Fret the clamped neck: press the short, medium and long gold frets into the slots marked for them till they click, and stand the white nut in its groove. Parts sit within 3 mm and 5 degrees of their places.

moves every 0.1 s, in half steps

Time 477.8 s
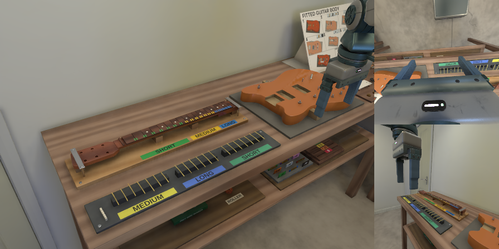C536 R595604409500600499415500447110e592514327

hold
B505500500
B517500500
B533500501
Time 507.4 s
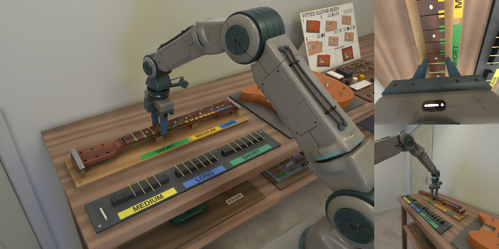C536 R480654449500600500553500415046e532551393

hold
R500494500500500500515
hold
hold
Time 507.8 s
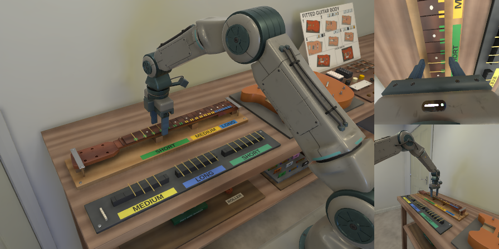C536 R480653449500600500553500415061e532551392

hold
R500496500
R501484501
R516472499
R541470493
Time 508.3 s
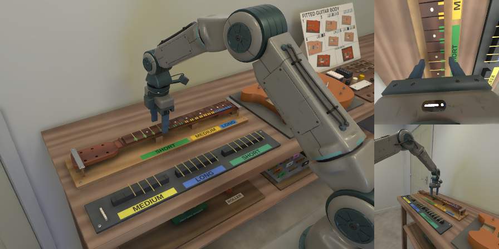C536 R481650449500600500553500415061e533549392

R571476486e537452478
R592484482
R605492481
R610498481
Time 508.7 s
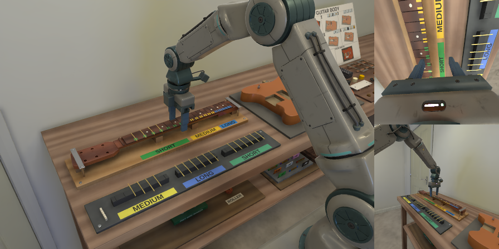C536 R499646446499600500553500415061e543538387

R610502481
R609506479
R608510481
R608514481
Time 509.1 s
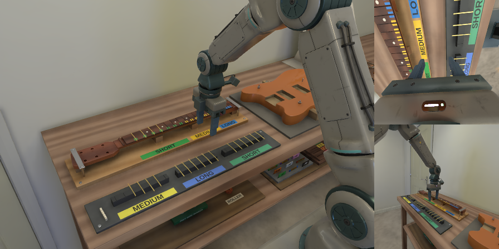C536 R522647442499600500553500415061e555530384

R605522481
R599530481
R581536485
R555542490
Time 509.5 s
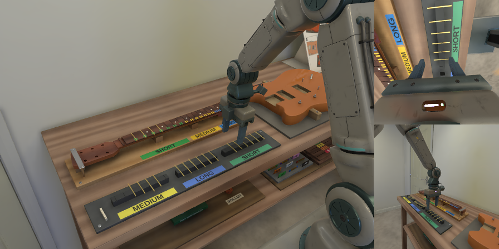C536 R542653438499600500553500415061e563528384

R530542496
R511536497
R503524500
R500510500
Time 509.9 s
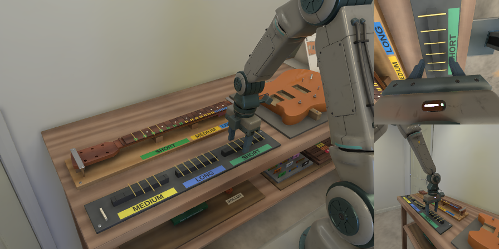C536 R546660437499600500553500415061e564531388

hold
hold
hold
R500500500500500500460
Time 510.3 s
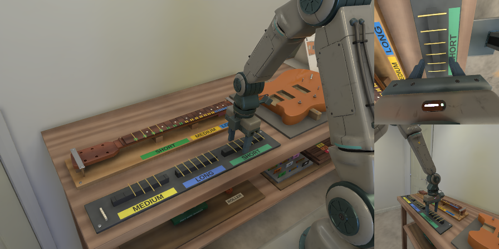C536 R546661437500600500553500415061e564531388

R500500500500500500460
R500500500500500500460
R500500500500500500490
R500498500500500500490
R500488500500500500490
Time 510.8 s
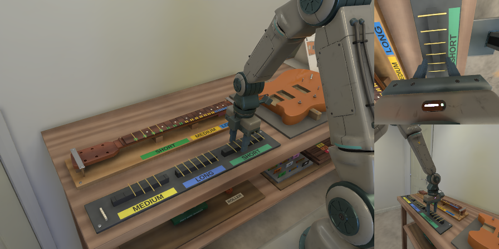C536 R546660437500600500553500415046e564531388

R496476501
R480462506
R459454510
R432456517
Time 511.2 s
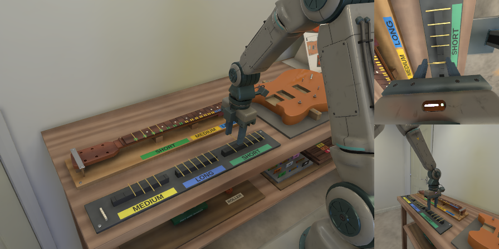C536 R540652438500600500553500415046e563528384

R411464524
R399474526
R397480526
R397486526e445528512
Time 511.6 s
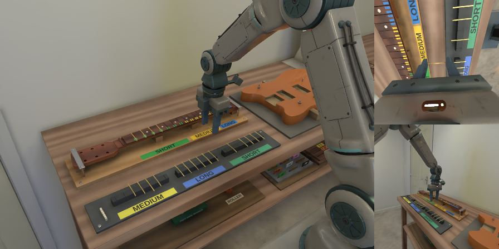C536 R519647444500600500553500415046e555531385

R397490526
R395494528
R398498528
R407504525
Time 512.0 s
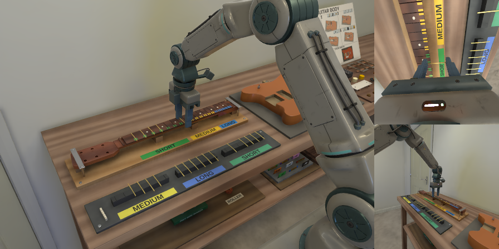C536 R498646450500600500553500415046e543539389

R419508521
R441512517
R463516511
R483512506
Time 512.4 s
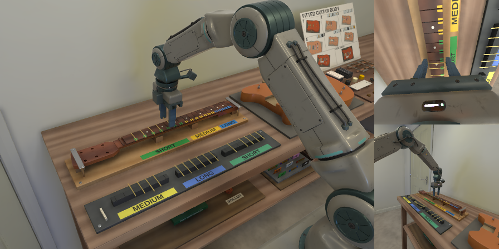C536 R486649453500600500553500415046e536548393

hold
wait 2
R500500500
R500502500
R500512500
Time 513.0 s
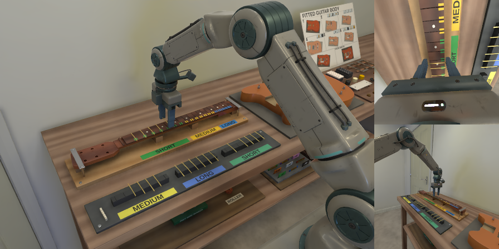C536 R486649453500600500553500415046e535548393

R500522500
R500524500
R500522500
R501520499
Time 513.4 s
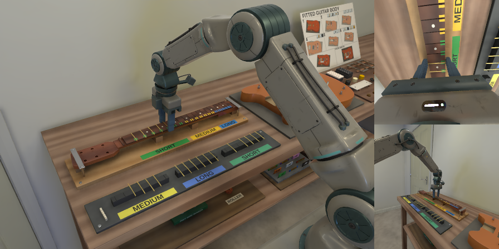C536 R486653453500600500553500415046e534550394

R500520500
R500510500
R500498500
R500496500
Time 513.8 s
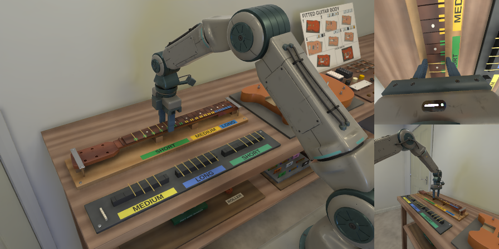C536 R486654453500600500553500415046e535550394

hold
hold
R500496500500500500515
hold
